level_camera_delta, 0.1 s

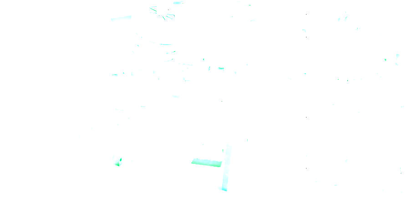R 318 224 1094, 0 100 0, 79 0 62, 128. L 44 239 776, -1 100 1, -27 1 -96, 102. Base. Camera 403, 0 36 93, 100 -1 0

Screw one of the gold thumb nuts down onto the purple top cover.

R500500500 L484494494500462499460 B500500500
